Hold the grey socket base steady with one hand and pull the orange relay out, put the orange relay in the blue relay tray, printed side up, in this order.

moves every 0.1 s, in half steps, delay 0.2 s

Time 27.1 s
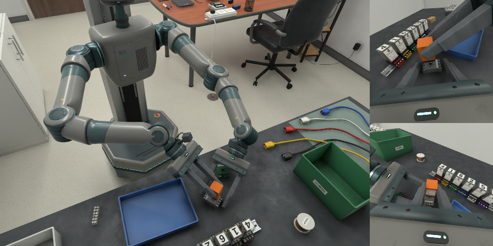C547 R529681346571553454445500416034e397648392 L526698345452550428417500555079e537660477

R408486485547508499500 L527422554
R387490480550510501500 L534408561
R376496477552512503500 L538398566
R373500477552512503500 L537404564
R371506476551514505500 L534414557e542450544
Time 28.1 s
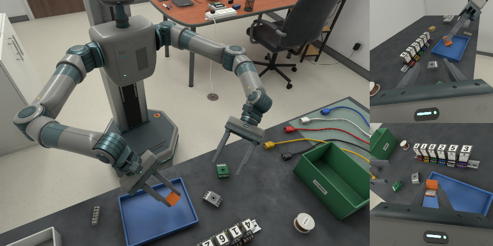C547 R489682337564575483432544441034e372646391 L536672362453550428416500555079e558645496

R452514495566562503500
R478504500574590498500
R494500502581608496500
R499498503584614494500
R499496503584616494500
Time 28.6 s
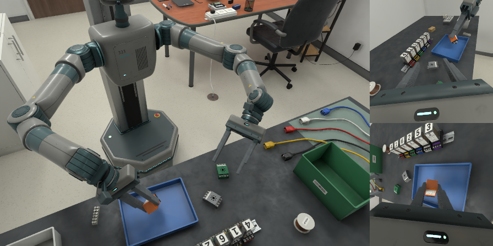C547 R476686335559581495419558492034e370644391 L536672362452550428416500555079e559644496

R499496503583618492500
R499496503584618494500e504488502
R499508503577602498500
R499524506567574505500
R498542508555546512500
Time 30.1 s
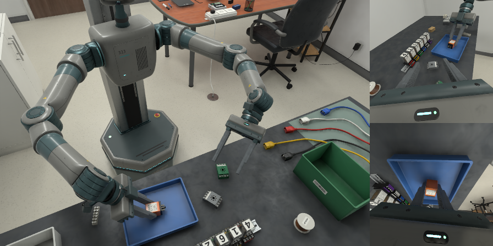C547 R475698336552585510480501598034e381646390 L536672362452550428416500555079e559644496

hold
hold
hold
L500500500
hold
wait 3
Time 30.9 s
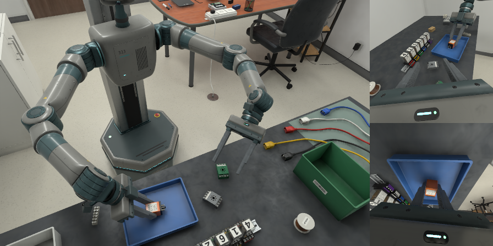C547 R475698336551585510480500598034e381646390 L536672362452550428416500555079e558645495

R499506503499500503524
hold
hold
hold
R498486504 L500496504
R497470502
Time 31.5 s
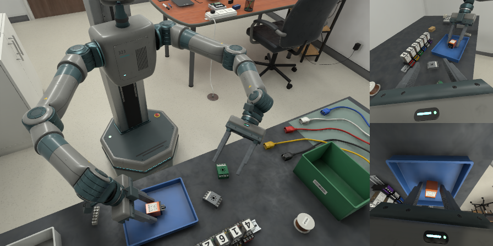C547 R475699336551586510480500598058e381646390 L537672362452550428416500555079e558645495

R491442501
R488408500
R486386500
R484378501
R487394501
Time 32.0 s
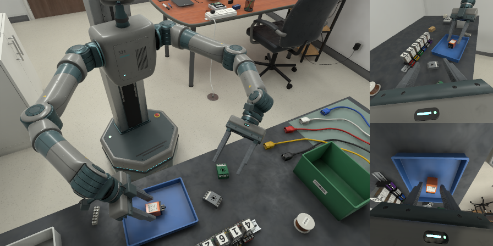C547 R474692336550586510480500598058e381642391 L537672362452550428416500555079e558645495

R489422502
R495454503
R497478502
hold
hold
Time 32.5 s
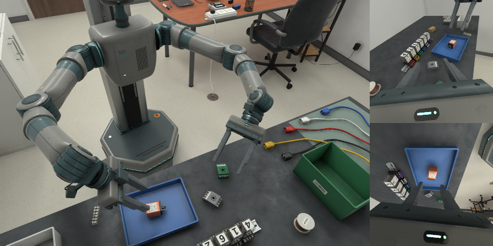C547 R472673335550586510480500598058e383633392 L537672362452550428416500555079e558645495

hold
hold
hold
hold
hold
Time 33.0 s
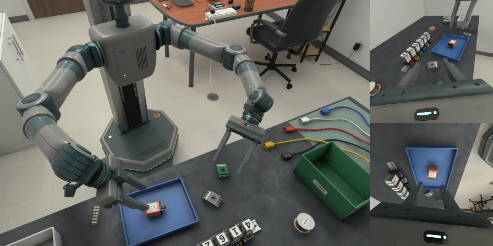C547 R471672335550586510480500598058e383633392 L537672362452550428416500555079e558645495

hold
hold
hold
hold
hold
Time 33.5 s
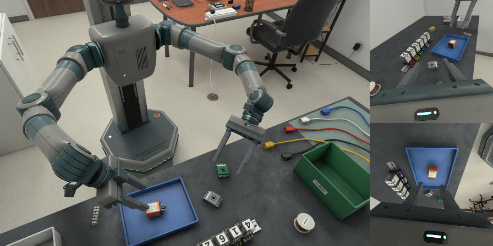C547 R471672335550586510480500598058e383633392 L537672362452550428416500555079e558645495

done
